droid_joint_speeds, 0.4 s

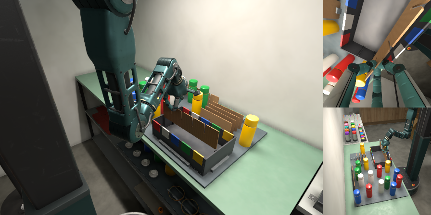R joints -22 -2 123 -7 -79 -154, 400 146 189, 3 21 -98, -100 2 -2, 0, tips 0 -10 153, 6 3 151, -6 3 151. Torso joints 776. Base. Camera -94 -392 632, 53 67 -52, 78 -62 0

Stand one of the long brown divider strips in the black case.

[0.06, -0.07, -0.09, 0.08, 0.20, -0.01, 0.84, 0.000, 0.003, 0.000, 0.000, 0.000, 0.003, 0.000, 0.000, 0.000, 0.000, 0.000, 0.000, 0.000]
